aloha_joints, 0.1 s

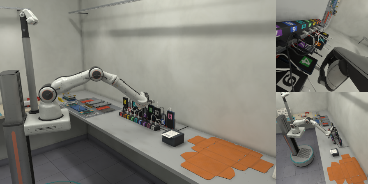R joints 6 64 67 -59 -77 -12, 909 151 976, 91 36 -20, -37 93 -1, 0, tips 23 56 155, 27 74 157, 9 63 90, -14 58 81, -31 59 73. Torso joints 578. Base. Camera 147 -1640 1538, 32 92 -24, 94 -33 -1
[0.096, 1.113, 1.164, -1.031, -1.335, -0.214, 0.00, 0.023, 0.056, 0.155, 0.027, 0.074, 0.157, 0.009, 0.063, 0.090, -0.014, 0.058, 0.081, -0.031, 0.059, 0.073, 0.578, 0.000, 0.000, 0.000]

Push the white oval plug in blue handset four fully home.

[0.096, 1.122, 1.164, -1.033, -1.332, -0.217, 0.00, 0.025, 0.064, 0.150, 0.029, 0.065, 0.152, 0.009, 0.063, 0.090, -0.015, 0.059, 0.080, -0.030, 0.059, 0.073, 0.577, 0.000, 0.000, 0.000]
